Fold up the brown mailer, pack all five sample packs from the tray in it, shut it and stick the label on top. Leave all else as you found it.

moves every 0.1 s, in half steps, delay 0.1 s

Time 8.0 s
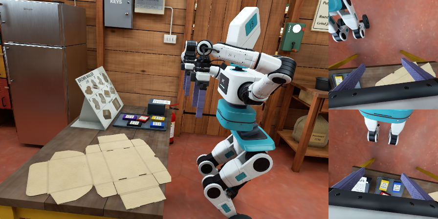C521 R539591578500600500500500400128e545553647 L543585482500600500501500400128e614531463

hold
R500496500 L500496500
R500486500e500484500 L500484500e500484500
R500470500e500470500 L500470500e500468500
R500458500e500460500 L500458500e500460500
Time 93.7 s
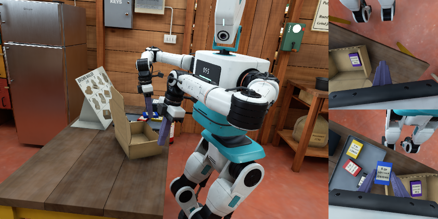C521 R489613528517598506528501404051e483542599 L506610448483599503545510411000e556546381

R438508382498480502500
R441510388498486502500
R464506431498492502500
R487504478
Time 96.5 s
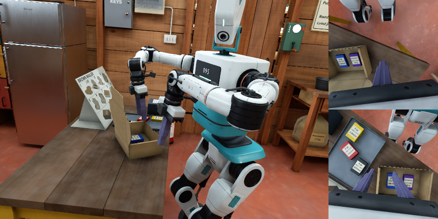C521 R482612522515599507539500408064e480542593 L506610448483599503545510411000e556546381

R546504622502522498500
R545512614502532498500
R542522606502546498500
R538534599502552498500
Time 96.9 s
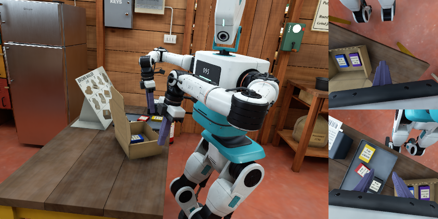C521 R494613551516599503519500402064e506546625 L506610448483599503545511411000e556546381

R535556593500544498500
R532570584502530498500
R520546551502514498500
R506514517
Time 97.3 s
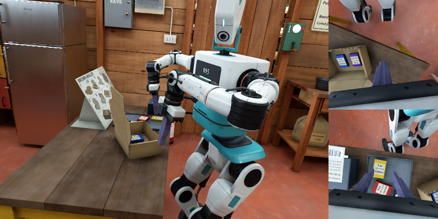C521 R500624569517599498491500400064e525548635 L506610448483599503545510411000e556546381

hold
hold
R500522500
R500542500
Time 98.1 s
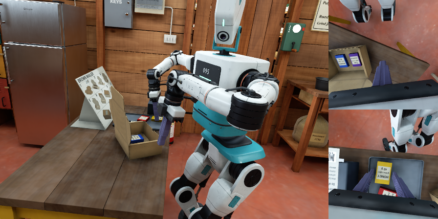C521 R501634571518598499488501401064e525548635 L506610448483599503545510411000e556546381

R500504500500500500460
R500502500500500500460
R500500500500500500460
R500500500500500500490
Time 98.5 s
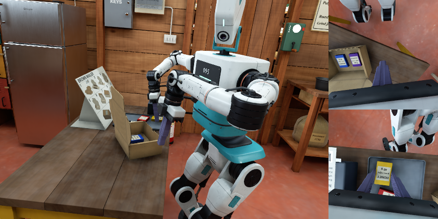C521 R501635571517598499488501401051e525548635 L506610448483599503545510411000e556546381

R500500500500500500490
R500494500500500500490
R499462492500498500500
R497430477500496500500
R489424444500492500500
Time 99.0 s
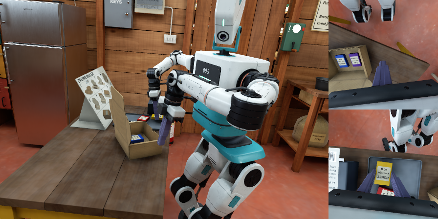C521 R501629570517599499489500401051e526548635 L506610448483599503545510411000e556546381

R482434411500486500500e397492453
R483446407500478498500
R485456422500472498500
R492470453498460500500e441482453 Le498500500
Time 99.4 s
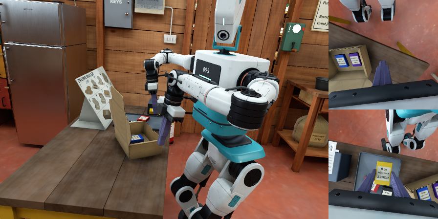C521 R497615551517598502506501400051e503546622 L506610448483599503545510411000e556546381

R495484475498452502500e464484465
R492494453498462500500e448488445
R484498417500476500500e426486415
R477500390500486500500
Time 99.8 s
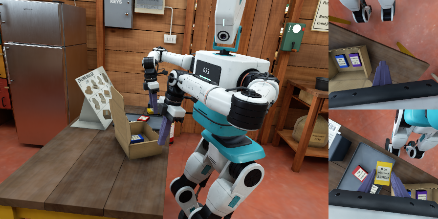C521 R495612539516598506533501406051e490542609 L506610448483599503545510411000e556546381

R478502381498492500500
R479504377498494500500
R477504376498494502500
R475504376498492502500
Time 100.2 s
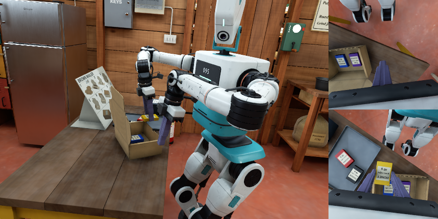C521 R490613516516598508538501408051e479542589 L506610448483599503545510411000e556546381

R475504376498492502500e481500377
R477504376498494502500e492498380
R478504385498494502500
R486504430
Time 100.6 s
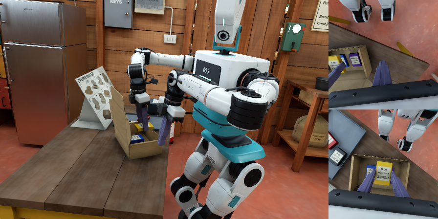C521 R484614486516598509545501410051e474542554 L506610448483599503545510411000e556546381

R495502477
R496500500496500502500
R498500502498500500500
R500506502
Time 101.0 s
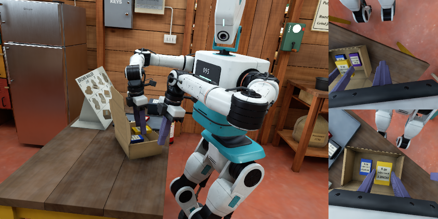C521 R484614483515599508545500411051e474542552 L506610448483599503545510411000e556546381

R500540502
R498574502
R498574500
R500554500498498500500
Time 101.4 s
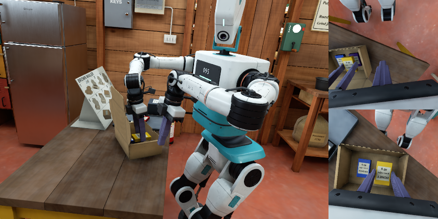C521 R483626483516598508545500411051e474549552 L506610448483599503545510411000e556546381

R500532500
R500518500500500500514
R500508500
hold
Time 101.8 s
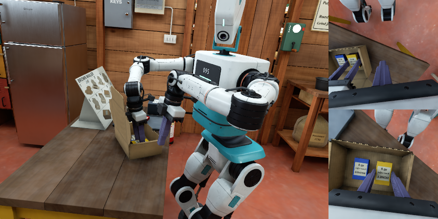C521 R484631483516598508546500411051e474551551 L506610448483599503545510411000e556546381

hold
hold
hold
R500490502
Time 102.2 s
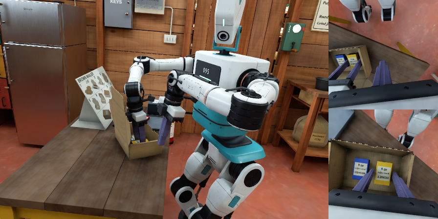C521 R484631483515598508546500411065e474552551 L506610448483599503545510411000e556546381

R499442506
R498398516500502500505
R497410556500506502500
R496446600500510502506e499464605
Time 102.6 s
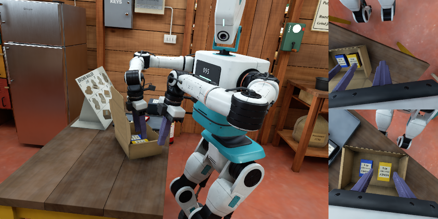C521 R483615488514599507544500410070e474543559 L506610448483599503545511411000e556546381

R495474626500512500500e509478628
R494490634500512500505
R494498634502512502500
R494498636502512502505
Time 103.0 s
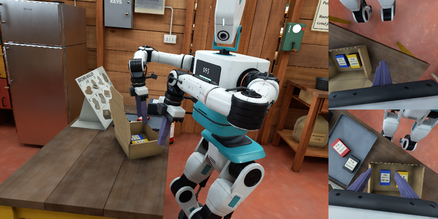C521 R482612513514599505536500407081e476541581 L506610448483599503545510411000e556546381

R494500634502514502500
R495506628502518502500
R495512608501534506500
R494518586501550510500
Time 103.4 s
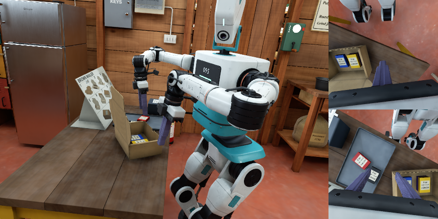C521 R481612541511599503523500403086e490543609 L506610448483599503545510411000e556546381

R493524576503556512500
R493532574501556512500
R495552578501546510500
R495566578501532506500
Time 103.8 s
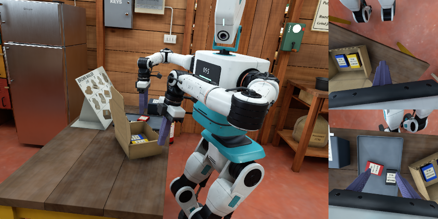C521 R480618558502600500482500402086e507546625 L506610448483599503545510411000e556546381

R496546548500516504500
R498516516
hold
hold
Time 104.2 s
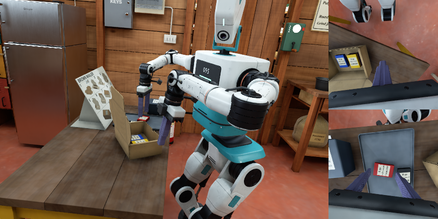C521 R479626567500600499472499404086e517547631 L506610448483599503545510411000e556546381

R502520498502500500500
R502538498
R502538498
R500530500
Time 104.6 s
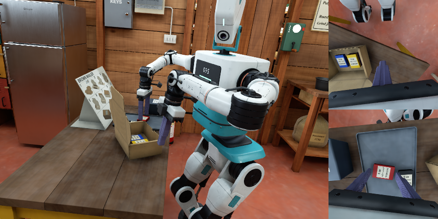C521 R479631566500600500472500404086e515548631 L506610448483599503545510411000e556546381

R500520500
R500510500500500500460
R498504500500500500460
R498502500500500500460
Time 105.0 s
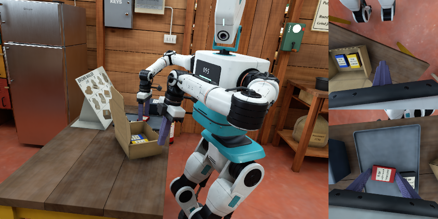C521 R479635566500600500472500404086e514549630 L506610448483599503545510411000e556546381

R500500500
R500500500500500500490
R500500500500500500490
R500492498500502500490
R499460492
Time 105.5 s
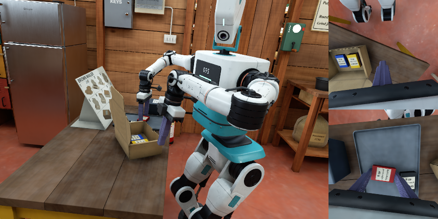C521 R479635566500600500472500404077e514549630 L506610448483599503545510411000e556546381

R498426480500506500500
R498416447500516498500
R496424417502526498500
R494446415502536500500
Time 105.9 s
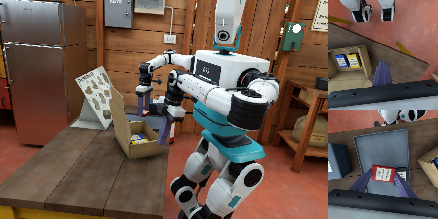C521 R479622560500600500465500406077e511547628 L506610448483599503545510411000e556546381

R495466427500544500500e438474448 Le498500500
R497480439498552500500e453476456
R497490443498554500500e459482455
R495498427498546500500e451490442
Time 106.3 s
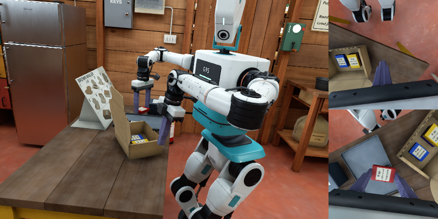C521 R478613544500600501437501423077e496543616 L506610448483599503545510411000e556546381

R493498407500536500500
R493502388500526500500
R492506378498522502500
R491506372498520502500
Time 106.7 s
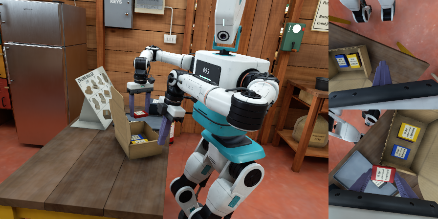C521 R476613524501600502417502444077e483541598 L506610448483599503545510411000e556547381

R492506380498518502500e467496389
R495504427
R497500475
hold
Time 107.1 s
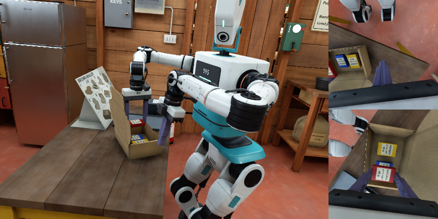C521 R475614501501600502411501455077e475541575 L506610448483599503545510411000e556547381

R500500502498500500500
R500508500
R498542502
R498574504
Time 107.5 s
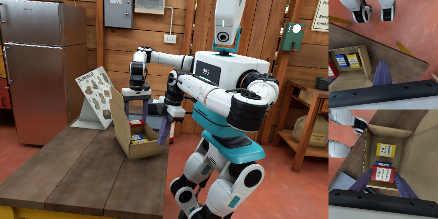C521 R475615501500600500411500455077e475541576 L506610448483599503545510411000e556547381

R498574504
R500554502498502502500
R500534502
R500518502500500500514
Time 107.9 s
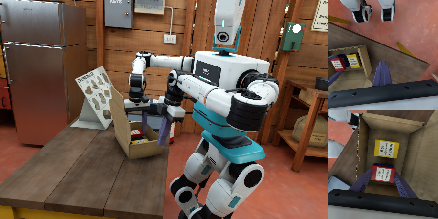C521 R474630501500600500411500455077e475549576 L506610448483599503545510411000e556547381

hold
R500502500
hold
hold
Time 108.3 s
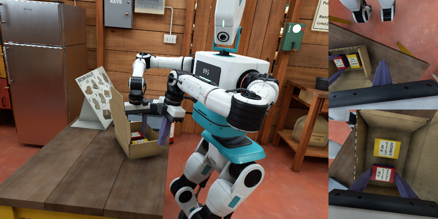C521 R474632501500600500411500455091e475550575 L506610448483599503545510411000e556547381

hold
R500492500
R500450502
R499408510500500500504
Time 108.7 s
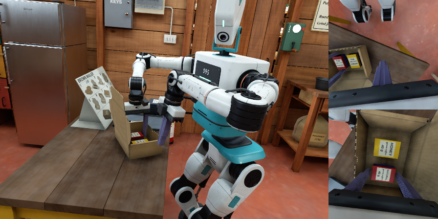C521 R474631501500600500411500455091e475549575 L506610448483599503545510411000e556547381

R495410542500506500500
R491436575500510500511e523464579
R486464601500514500500
R483484609500516498500
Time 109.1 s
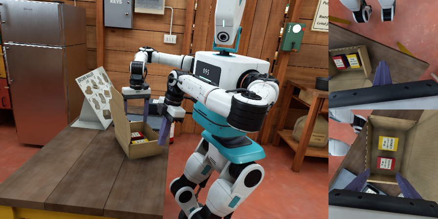C521 R473613513499600499408499460099e480540592 L506610448483599503545510411000e556547381

R486502601500524498500
R487512587502534498500
R489522573502542498500
R491532561502546500500
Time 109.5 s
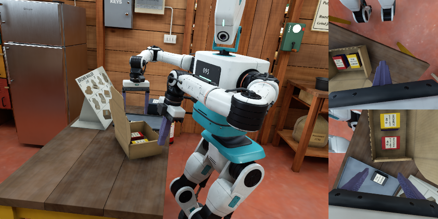C521 R470613532500600499403500476102e488542606 L506610448483599503545510411000e556547381

R491554555502538500500
R492570551502528500500
R496548532
R499516510500504500500
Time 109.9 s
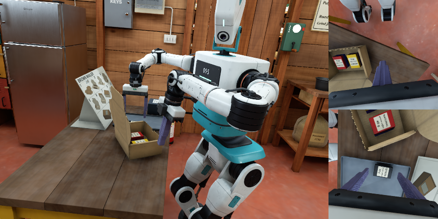C521 R468624545500600500400500505102e495547615 L506610448483599503545510411000e556547381

hold
hold
R502518496e495498495
R505538495500498502500
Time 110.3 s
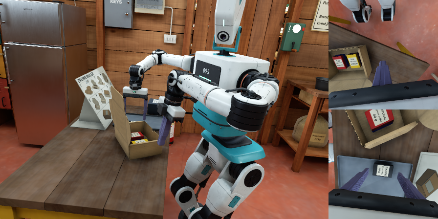C521 R468626546500600500400500507102e495547616 L506610448483599503545510411000e556547381

R502540496
R502530500500500500486
R500518500
R500510500500500500460
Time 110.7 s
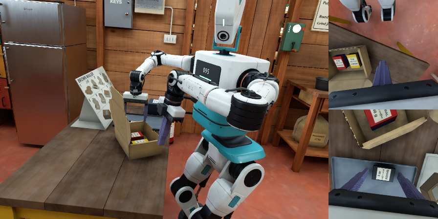C521 R469634546500600500400500506102e494549614 L506610448483599503545510411000e556547381

R500506500500500500460
R500502500500500500460
R500500500500500500460
R500494500500500500490
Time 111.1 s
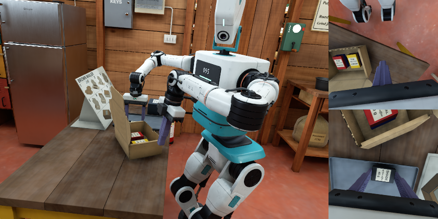C521 R469635546500600500400500506077e494549614 L506610448483599503545510411000e556547381

R500464496500500500490
R501432488500498500490
R504416464500490500500
R507418440500480500500
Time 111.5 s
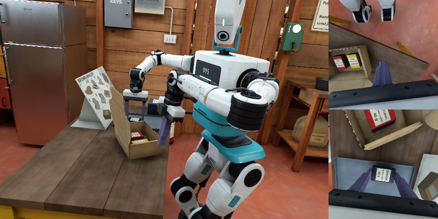C521 R469625544500600499400500505077e493546613 L506610448483599503545510411000e556547381

R509438441502468500500e465474456
R508462453502460500500e472480462
R505480456500458498500e476486465
R506492446498460498500
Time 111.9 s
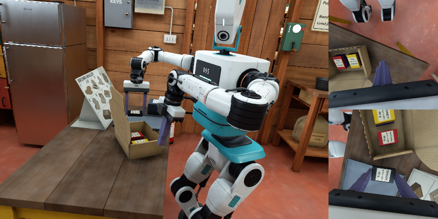C521 R470614533499600500401499483077e487542606 L506610448483599503545510411000e556547381

R510500421500470500500
R514506397500480502500
R516508387498484502500
R515506395498486500500e472496402
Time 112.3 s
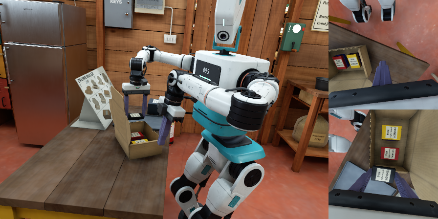C521 R473613516500600501408500461077e479541590 L506610448483599503545510411000e556547381

R510504437
R503500478
hold
R500500502
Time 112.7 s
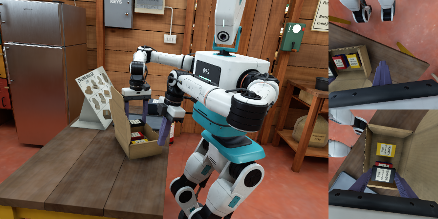C521 R475614501500600500411500455077e475541576 L506610448483599503545510411000e556547381

hold
hold
R500532502
R500562500
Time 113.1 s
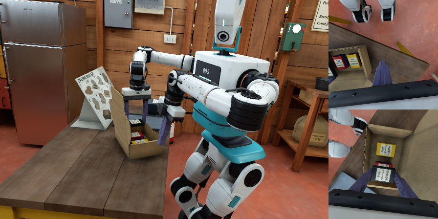C521 R474615501500600500411500455077e475541576 L506610448483599503545510411000e556547381

R498560500
R498540500500498500500
R500524500
R500516500500500500514
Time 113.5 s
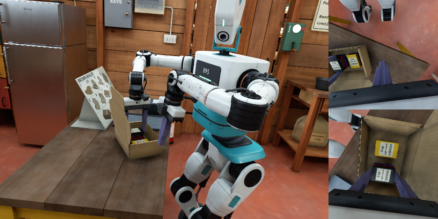C521 R474627501500600500411500454077e475547575 L506610448483599503545510411000e556547381

hold
hold
hold
hold
